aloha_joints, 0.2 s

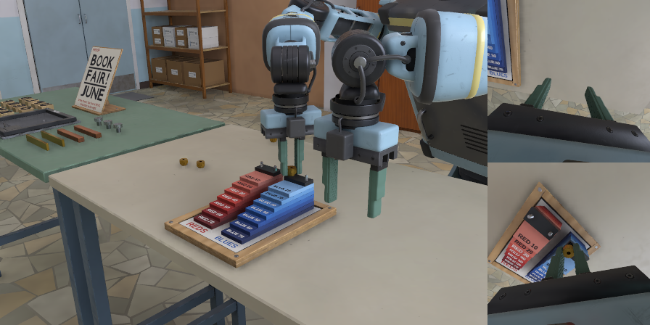R joints 128 -4 -114 62 -66 76 163, 556 44 93, 0 -1 -100, -98 22 0, 19. L joints 124 42 -98 75 97 -90 52, 600 312 136, 0 -1 -100, -33 94 -1, 66. Torso joints 425. Base. Camera 994 852 434, -36 -87 -33, -92 40 -5
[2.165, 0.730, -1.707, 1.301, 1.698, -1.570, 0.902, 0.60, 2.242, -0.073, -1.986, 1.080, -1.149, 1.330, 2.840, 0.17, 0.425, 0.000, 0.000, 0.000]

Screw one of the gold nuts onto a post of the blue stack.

[2.165, 0.730, -1.707, 1.301, 1.698, -1.570, 0.902, 0.60, 2.220, -0.061, -1.943, 1.087, -1.198, 1.351, 2.422, 0.30, 0.425, 0.000, 0.000, 0.000]
